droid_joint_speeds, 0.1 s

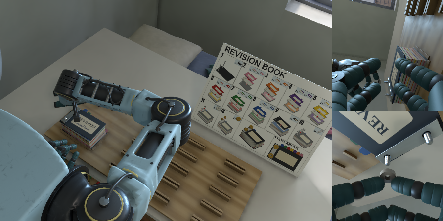R joints 83 4 -100 97 53 -61 -31, 433 161 102, 39 39 -84, -71 70 0, 6, tips 19 -11 109, 19 11 108, -19 6 108, -19 -6 108. L joints 10 32 -104 127 -82 -99 97, 266 45 105, 99 -7 -10, -11 -17 -98, 17, tips 19 17 131, 19 -16 131, -19 -16 131, -19 16 131. Torso joints 672. Base. Camera -67 -373 897, 60 24 -77, 47 -88 9

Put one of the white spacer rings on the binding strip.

[-0.01, -0.04, 0.03, -0.10, 0.17, -0.02, -0.12, 1.00, 0.000, 0.000, 0.000, 0.000, 0.000, 0.000, 0.000, 0.000, 0.000, 0.000, 0.000, 0.000, 0.00, 0.00, 0.00, 0.00, 0.00, 0.00, 0.00, 0.85, 0.000, 0.000, 0.000, 0.000, 0.000, 0.000, 0.000, 0.000, 0.000, 0.000, 0.000, 0.000, 0.000, 0.000, 0.000, 0.00]
